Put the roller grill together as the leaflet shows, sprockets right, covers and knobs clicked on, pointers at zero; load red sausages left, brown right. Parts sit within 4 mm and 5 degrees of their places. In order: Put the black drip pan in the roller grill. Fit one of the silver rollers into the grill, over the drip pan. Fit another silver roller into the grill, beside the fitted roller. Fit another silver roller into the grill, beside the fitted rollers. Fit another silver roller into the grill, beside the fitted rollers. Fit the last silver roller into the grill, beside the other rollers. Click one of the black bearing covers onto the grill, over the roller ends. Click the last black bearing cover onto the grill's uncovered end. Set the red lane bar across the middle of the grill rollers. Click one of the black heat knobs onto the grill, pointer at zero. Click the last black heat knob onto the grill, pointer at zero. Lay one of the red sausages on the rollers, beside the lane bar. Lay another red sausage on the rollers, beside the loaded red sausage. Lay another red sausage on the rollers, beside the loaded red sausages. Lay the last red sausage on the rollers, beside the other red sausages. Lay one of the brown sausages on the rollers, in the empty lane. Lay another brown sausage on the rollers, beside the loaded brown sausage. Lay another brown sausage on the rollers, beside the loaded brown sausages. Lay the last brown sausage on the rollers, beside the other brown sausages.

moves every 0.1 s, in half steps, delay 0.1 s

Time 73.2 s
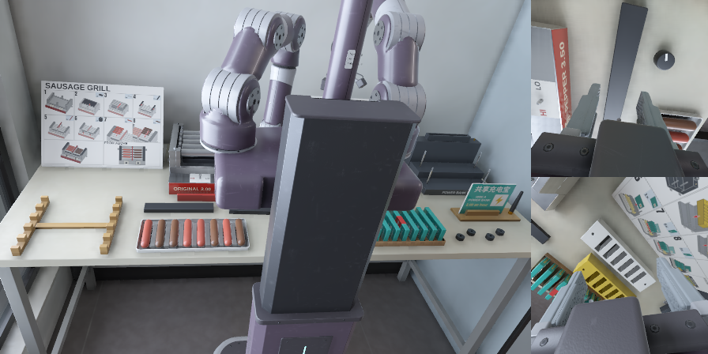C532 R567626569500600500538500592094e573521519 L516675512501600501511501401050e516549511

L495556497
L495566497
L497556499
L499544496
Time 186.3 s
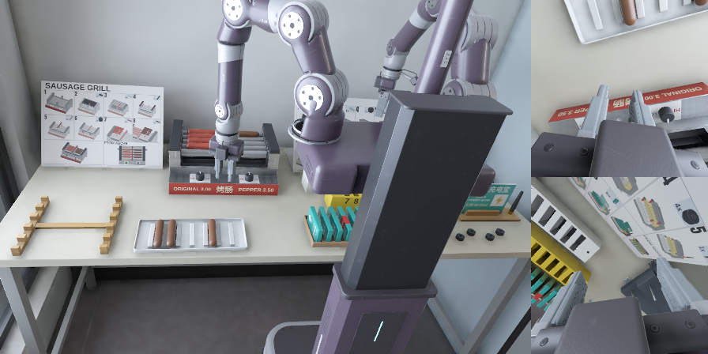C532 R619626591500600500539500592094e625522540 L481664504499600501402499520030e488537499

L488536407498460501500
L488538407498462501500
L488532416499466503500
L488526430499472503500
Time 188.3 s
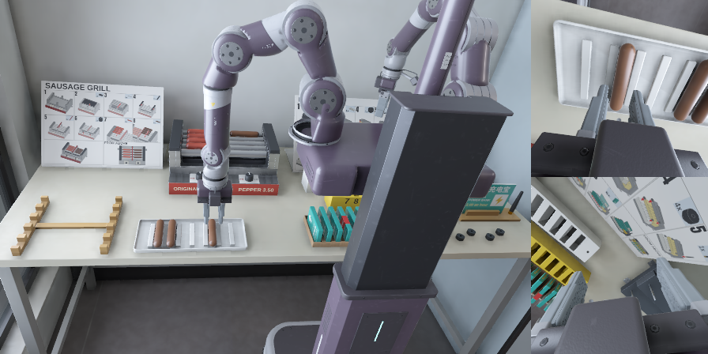C532 R619626591500600500539500592094e625522540 L477683475500600500401500484030e486557474

L501544496
L501532497
L501516497
hold
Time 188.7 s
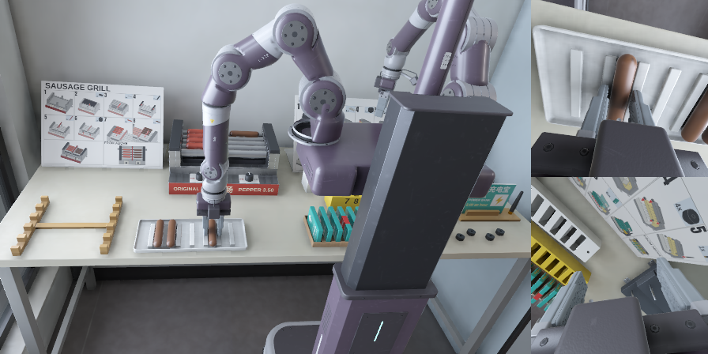C532 R619626591500600500539500592094e625522540 L477690475499600500401499484030e486564474

hold
hold
hold
L502498499500500500488
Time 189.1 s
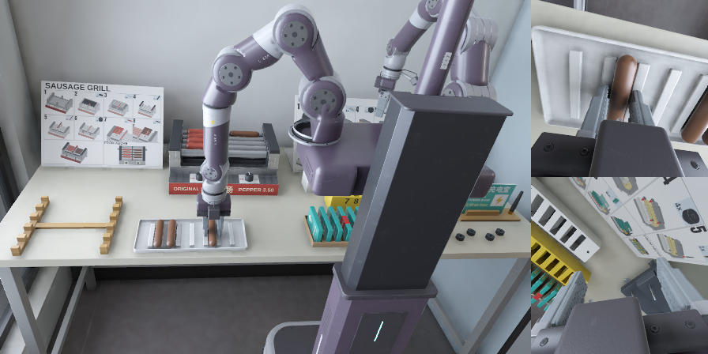C532 R619626591500600500539500592094e625522540 L477690475499600500401499484030e487564474

hold
hold
hold
hold
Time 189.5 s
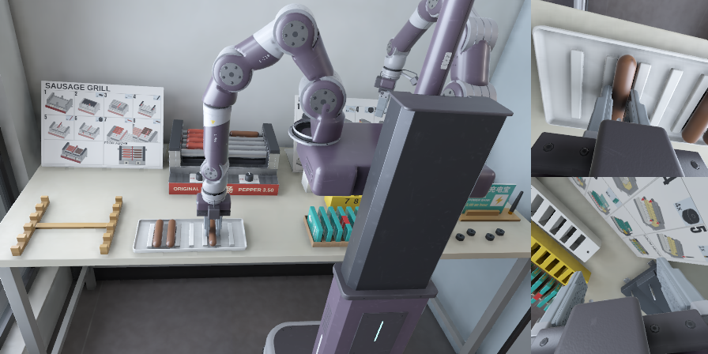C532 R619626591500600500539500592094e625522540 L477690475499600500401499484021e487564474

hold
hold
hold
hold
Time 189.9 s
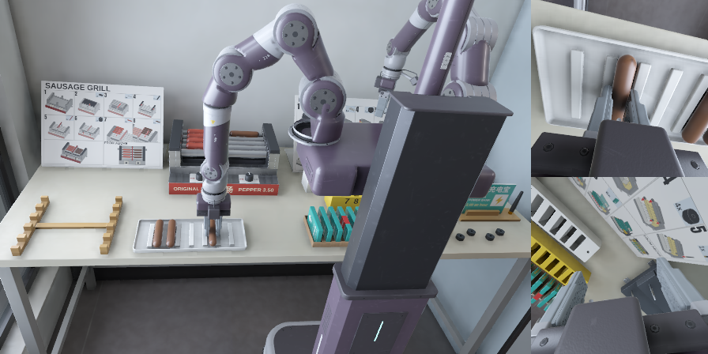C532 R619626591500600500539500592094e625522540 L477690475499600500401499484021e487564474

L502474499
L503448503501502502500
L505438528501512502500
L510440558500524500500
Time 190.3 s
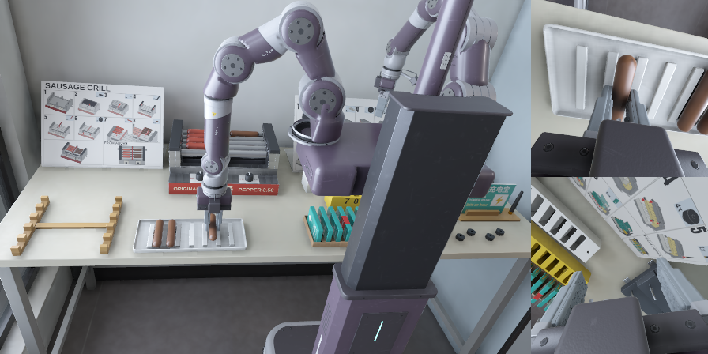C532 R619626591500600500539500592094e625522540 L477682477498600500401498487021e488556476

L515442579499534498500
Re500502500 L517444587500538500500e506444573
Re500504500 L517444587500540500500e499444576
L517444587500540500500
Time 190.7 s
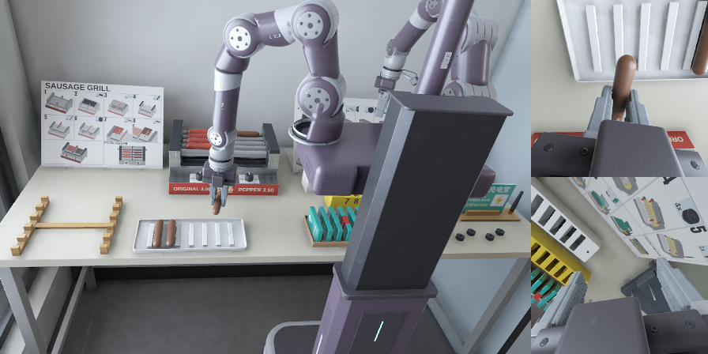C532 R619626591500600500539500592094e625523540 L480670495498600500401498513021e493545489

L517444587500540500500
L519444588501540497500
L519444588501540497500
L518444591501540497500
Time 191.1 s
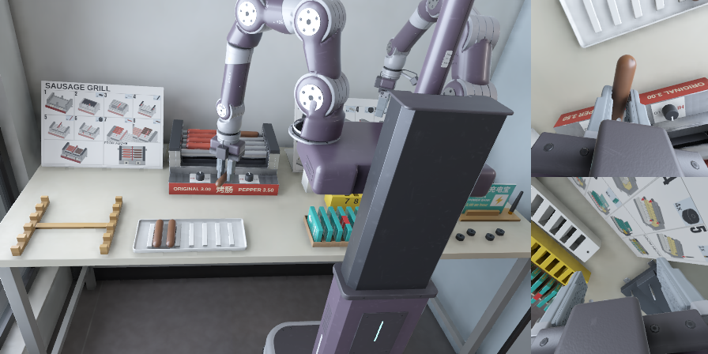C532 R619626591500600500539500592094e625523540 L483658513498600500409499540021e499534502

L516446589502540499500
L515452588502538499500
L516464589501538497500
L516478589501540497500
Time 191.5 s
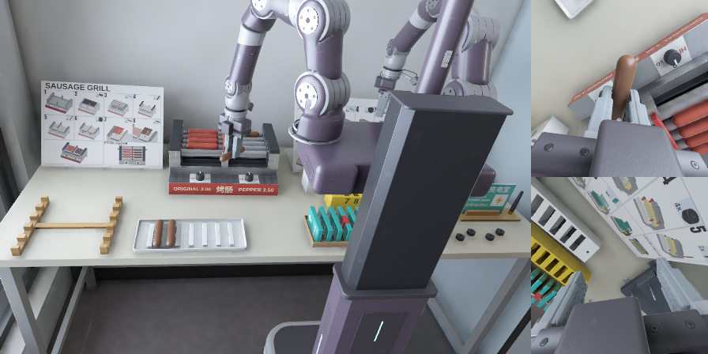C532 R619626591500600500539500592094e625522540 L487649532498600500423499564021e507529509

L514488590501540497500
L513494588502540499500
L513498588502540499500
L515498588502540499500
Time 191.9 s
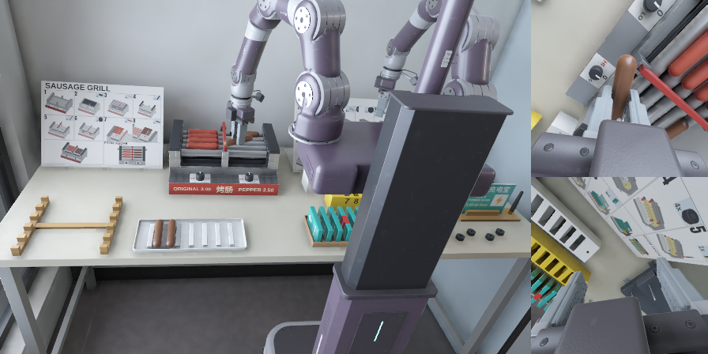C532 R619626591500600500539500592094e625522540 L490648550499600500445499583021e510532518

L515498588502538499500
L515496588502538499500
L514498586502538499500
L513498582502538499500
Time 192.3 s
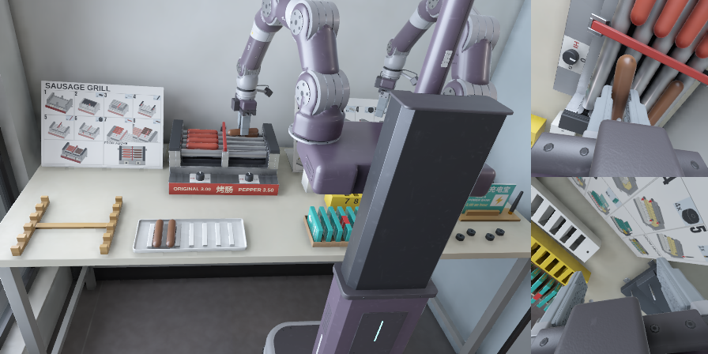C532 R619626591500600500539500592094e625522539 L493648568499600500469500595021e513538527

L510504566502530499500
L506506546502520499500
L503504522502510499500
L502500506
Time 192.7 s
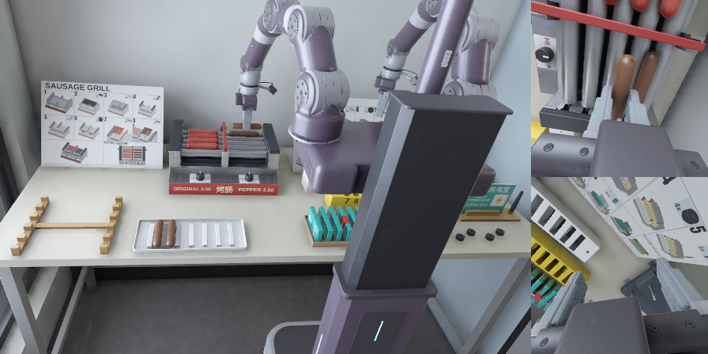C532 R619626591500600500539500592094e625522539 L495649579500600500485500599021e514543532

hold
hold
hold
hold
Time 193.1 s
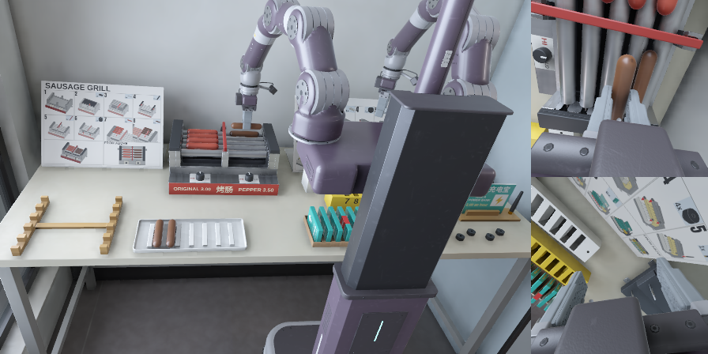C532 R619626591500600500539500592094e625522539 L495649579500600501485499599021e514543532

L499518498501502502500
L499538498
L501544497
L501536497502500499500
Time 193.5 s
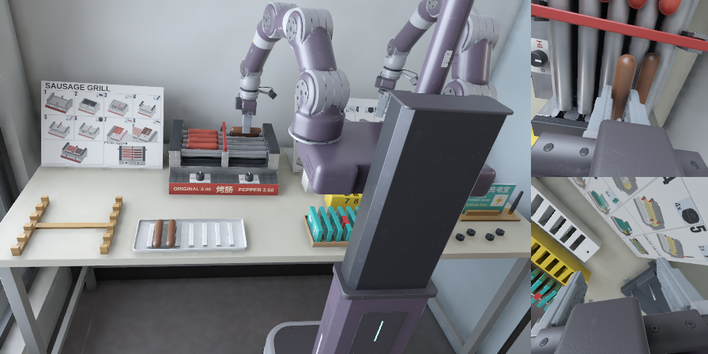C532 R619626591500600500539500592094e625522539 L495655579499600501486499599021e513548534

L501530497
L501526497
L501516497
hold
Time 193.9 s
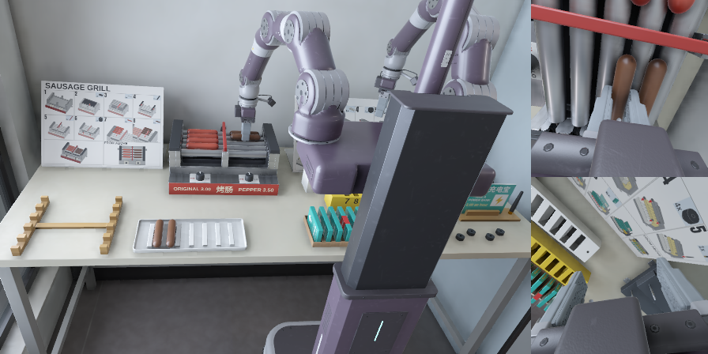C532 R619626591500600500539500592094e625522539 L495661579500600501486499599021e512552535

hold
hold
L501498497500500500506
hold
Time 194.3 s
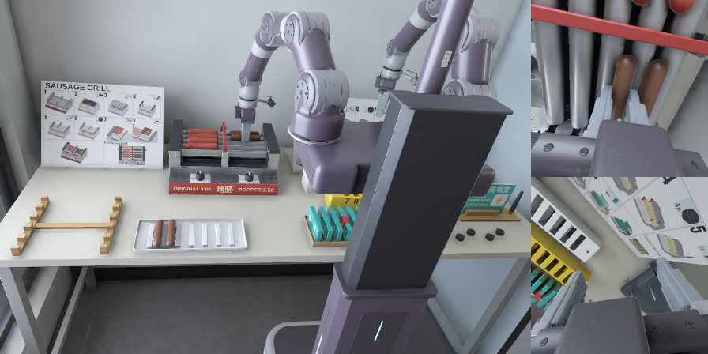C532 R619626591500600500539500592094e625522539 L495661579500600501486499599027e512552535

hold
hold
L501482497
L501456497
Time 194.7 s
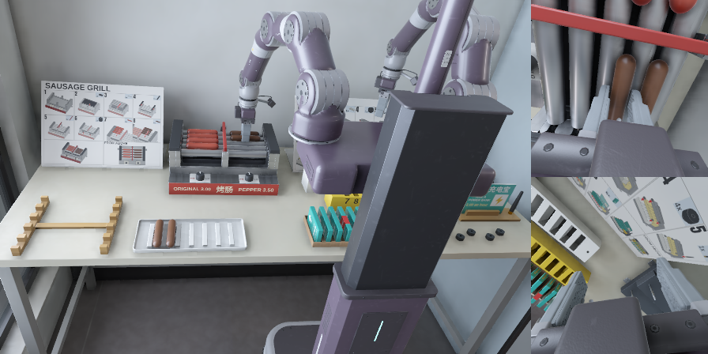C532 R619626591500600500539500592094e625522539 L495660579500600501486499599027e512551535

L495442485500494500503
L485446461500484500500
L476462436500472500500
L468482420499466498500
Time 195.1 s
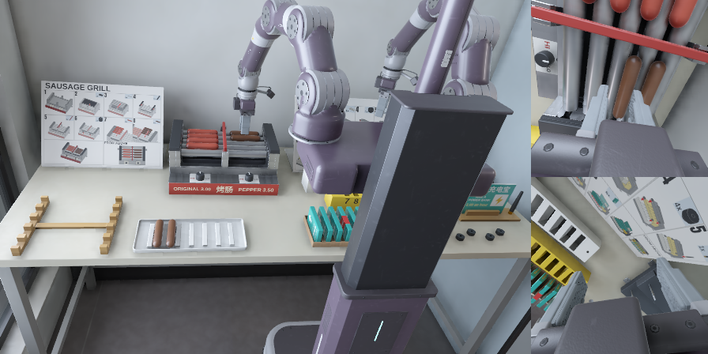C532 R619626591500600500539500592094e625522539 L492650572499600502476498597030e512541529

L463496409497462499500
L463500409498462501500
L462498407498460501500
L465498408498460501500
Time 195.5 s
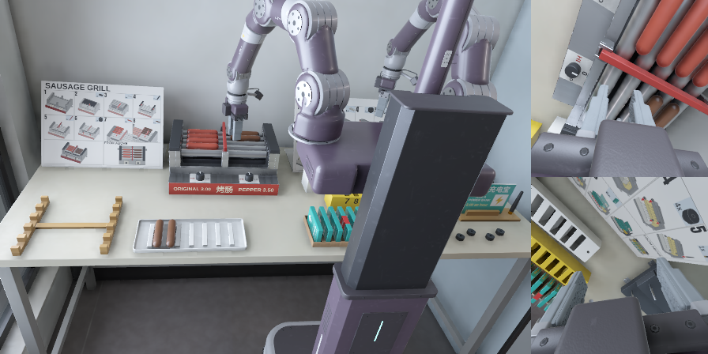C532 R619626591500600500539500592094e625522540 L483650554500600502450499587030e506536520

L465498408498460501500
L465500408498460501500
L462504407498460501500
L462514407498462501500
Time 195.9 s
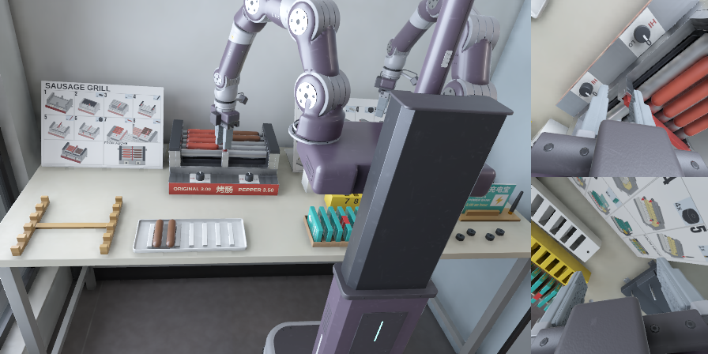C532 R619626591500600500539500592094e625522540 L475650535500600501427499569030e500533510

L462524407499462503500
L464532406498460501500
Re500504500 L464536406498460501500e448520462
L464538406498462501500
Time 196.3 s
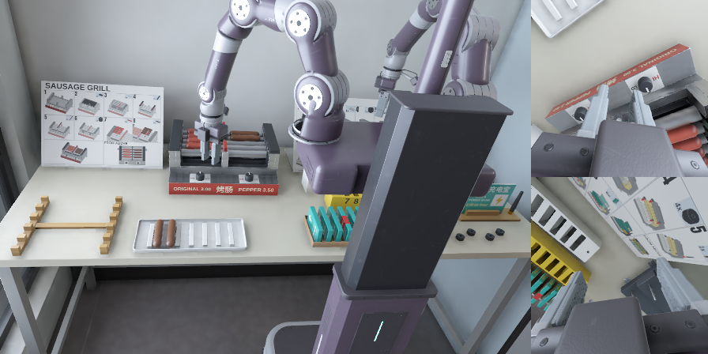C532 R619626591500600500539500592094e625523540 L468655519500600501413499548030e494535503

L462536407499462503500
L462536407499460503500
L464536406499460503500
L465536408499462503500
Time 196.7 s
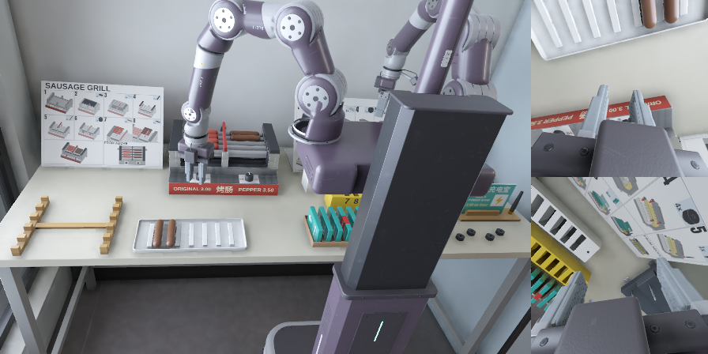C532 R619626591500600500539500592094e625523539 L458664498499600501402499519030e481542489

L464536406498460501500
L465534408498462501500
L468532418499466503500
L475524434499474503500
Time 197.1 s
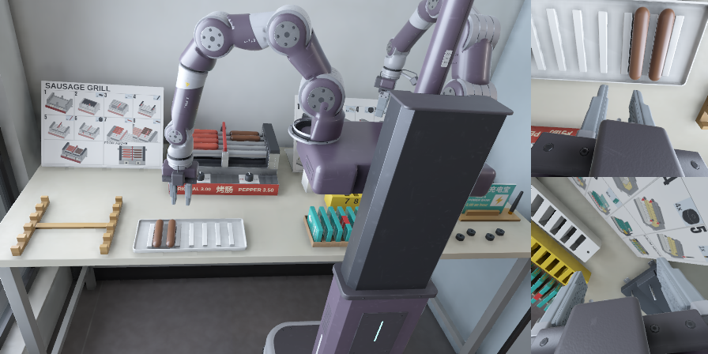C532 R619626591500600500539500592094e625523539 L451672480499600501400500492030e475549477

L486514456498482501500
L494506481
hold
hold
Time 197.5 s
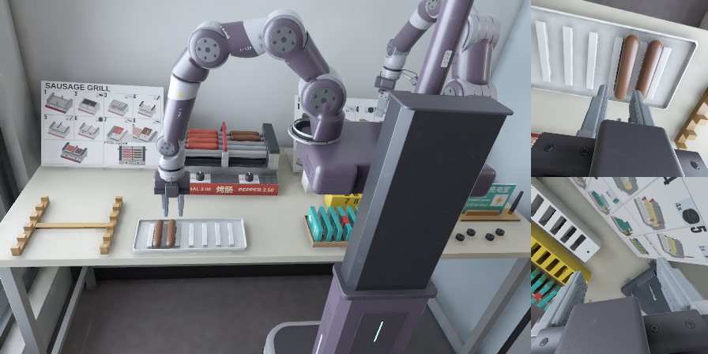C532 R619626591500600500539500592094e625523540 L448674474500600500401500484030e474552473

hold
L501498497
hold
hold
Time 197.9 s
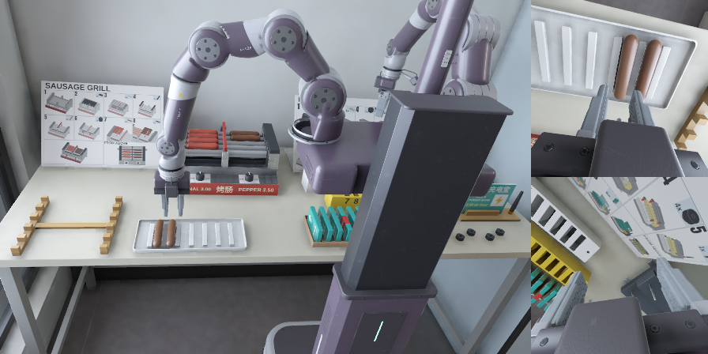C532 R619626591500600500539500592094e625523539 L448674474499600500401499484030e474552473

hold
hold
hold
hold
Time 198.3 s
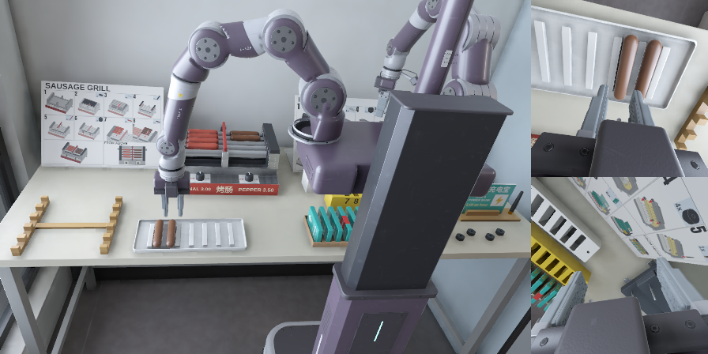C532 R619626591500600500539500592094e625523539 L448674474499600500401499484030e474552473

hold
hold
hold
L500522485501500502500
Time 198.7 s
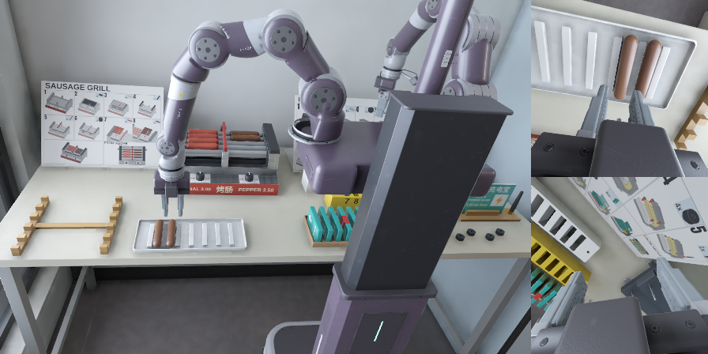C532 R619626591500600500539500592094e625523539 L448674474499600500401499484030e474552473

L496548474
L497560476
L500556485
L503546495
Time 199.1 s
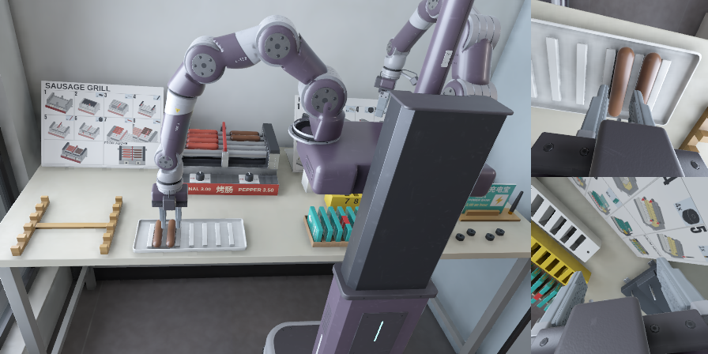C532 R619626591500600500539500592094e625523539 L447685470499600500401499484030e471563470

L504532499
L502516499
hold
hold
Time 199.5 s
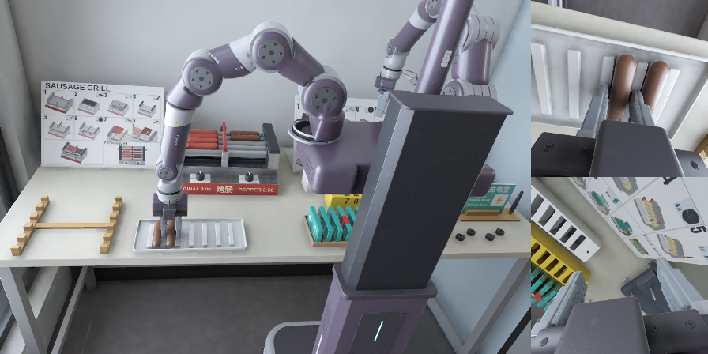C532 R619626591500600500539500592094e625523539 L447690470499600500401499484030e470567470

L501498497500500500488
hold
L502498499
hold
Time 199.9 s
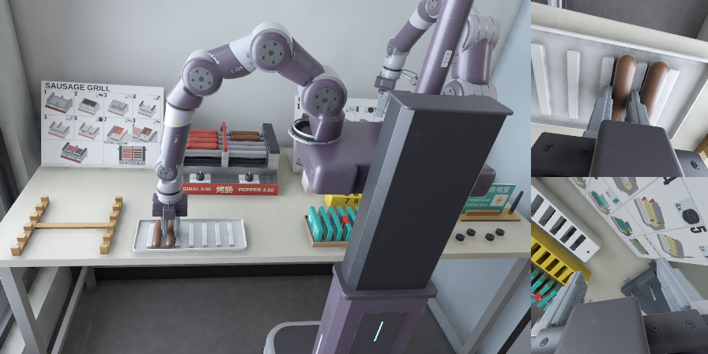C532 R619626591500600500539500592094e625523539 L447690470499600500401499484021e470567470

hold
hold
hold
hold
